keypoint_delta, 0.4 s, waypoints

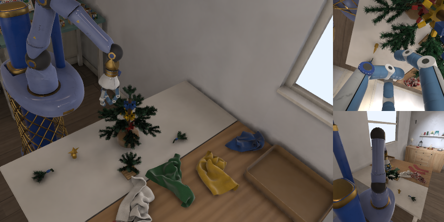R -167 925 1008, -13 98 -14, 65 -2 -76, 23, tips 0 20 123, 17 10 147, -17 9 147. Base. Camera 1211, 9 68 72, 99 -13 0

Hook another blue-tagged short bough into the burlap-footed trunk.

R417553410503501520532507545t500500500i500500500m500500500 B500500500
